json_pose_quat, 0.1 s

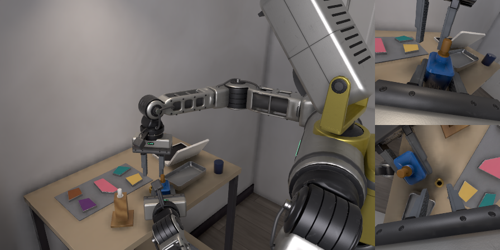R 517 -53 76, -2 7 -100, 94 33 1, 38. L 470 -26 42, 54 -83 -17, -84 -54 0, 40. Base. Camera 76 648 627, 38 -82 -43, -91 -42 0
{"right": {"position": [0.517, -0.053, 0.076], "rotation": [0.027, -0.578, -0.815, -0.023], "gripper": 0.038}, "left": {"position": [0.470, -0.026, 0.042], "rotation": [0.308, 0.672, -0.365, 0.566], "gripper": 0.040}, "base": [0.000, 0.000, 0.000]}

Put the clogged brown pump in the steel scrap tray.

{"right": {"position": [0.506, -0.050, 0.109], "rotation": [0.083, -0.660, -0.743, -0.075], "gripper": 0.032}, "left": {"rotation": [0.307, 0.672, -0.366, 0.566], "gripper": 0.030}}
